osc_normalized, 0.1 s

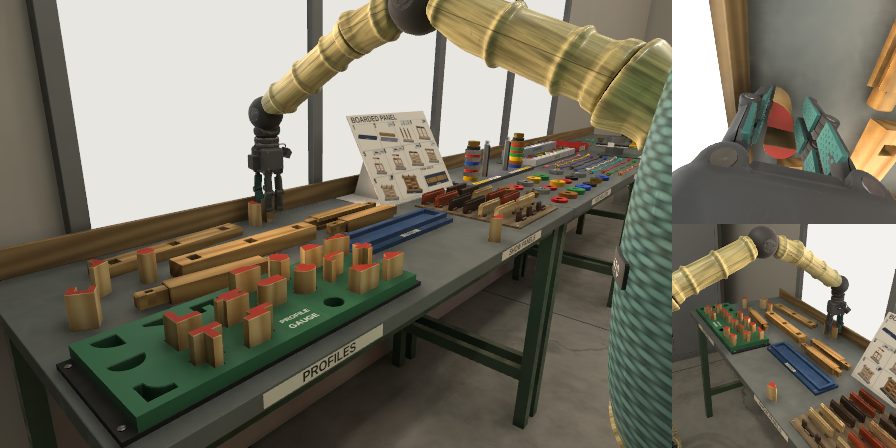R 929 -513 47, 0 0 -100, -86 52 0, 41. Base. Camera 300 518 354, 37 -88 -29, -92 -39 1

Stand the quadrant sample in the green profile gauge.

[0.002, 0.002, -0.002, 0.000, 0.000, 0.000, 0.55, 0.000, 0.000, 0.000]
